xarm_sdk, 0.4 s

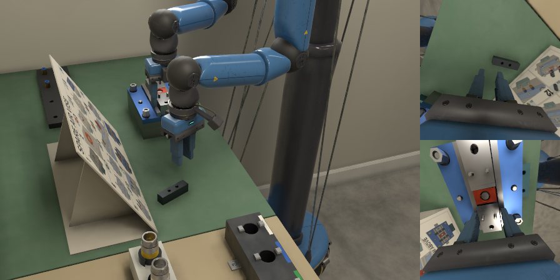R 349 55 954, 0 0 -100, -100 -8 0, 49. L 362 320 952, 0 0 -100, 86 50 0, 27. Base. Camera 611 1295 1711, -25 -78 -58, -96 28 4
right.set_servo_cartesian([349.0, 55.3, 954.2, -179.9, 0.0, -85.6])
right.set_gripper_position(442)
left.set_servo_cartesian([361.7, 319.8, 951.8, 180.0, 0.2, 120.2])
left.set_gripper_position(240)
base.move(0.0, 0.0, 0.0)

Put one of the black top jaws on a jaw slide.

right.set_servo_cartesian([344.8, 36.1, 1011.5, -179.8, 0.1, -86.3])
right.set_gripper_position(388)
left.set_servo_cartesian([361.8, 319.7, 951.9, 180.0, 0.2, 120.2])
base.move(0.0, -0.1, 0.0)
